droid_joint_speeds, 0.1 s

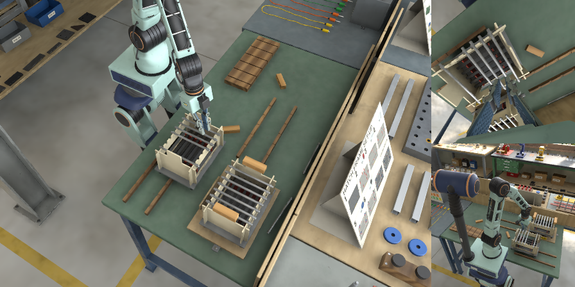R joints 13 8 -16 134 12 30 -22, 359 -160 181, 16 -1 -99, 29 96 3, 14. Torso joints 404. Base. Camera 797 -844 1231, -28 50 -82, 87 49 0

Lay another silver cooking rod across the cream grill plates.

[-0.44, 0.40, 0.05, -0.40, 0.04, -0.04, 1.14, 0.90, 0.000, 0.000, 0.000, 0.00]
